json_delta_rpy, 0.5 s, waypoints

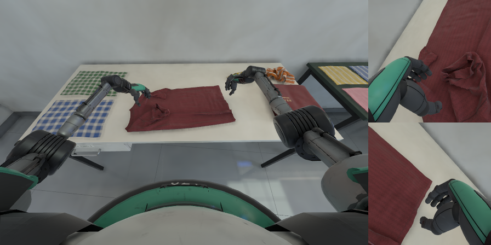R 678 -282 897, 0 0 -100, 98 21 0, 30, tips 15 24 124, 21 69 125, 4 70 125, -12 70 121, -28 72 109. L 601 240 891, 0 0 -100, -83 55 0, 60, tips 15 -9 124, 21 -85 125, 4 -84 125, -12 -85 121, -28 -87 109. Base. Head 0 54. Camera 82 0 1420, 56 0 -83, 0 -100 0

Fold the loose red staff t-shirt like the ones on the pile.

{"right": {"position": {"x": 0.2, "y": 0.3, "z": 0.2}, "thumb": {"thumb_x": 0.0, "thumb_y": 0.2, "thumb_z": 0.7}, "index": {"index_x": -0.2, "index_y": 0.5, "index_z": -0.4}, "ring": {"ring_x": 0.0, "ring_y": 0.2, "ring_z": 0.0}, "little": {"little_x": 0.1, "little_y": 0.1, "little_z": 0.0}}, "left": {"position": {"x": 0.0, "y": 0.0, "z": -0.1}, "rotation": {"roll": 0.0, "pitch": 0.3, "yaw": 0.0}, "thumb": {"thumb_x": 0.1, "thumb_y": -0.1, "thumb_z": 0.0}, "index": {"index_x": 0.3, "index_y": 0.1, "index_z": -0.5}, "middle": {"middle_x": -0.1, "middle_y": -0.2, "middle_z": -0.6}, "ring": {"ring_x": 0.0, "ring_y": -0.1, "ring_z": 0.0}, "little": {"little_x": -0.3, "little_y": -0.4, "little_z": -0.5}}, "base": {"forward": 40.1, "left": -3.3, "turn_left": 0.3}}
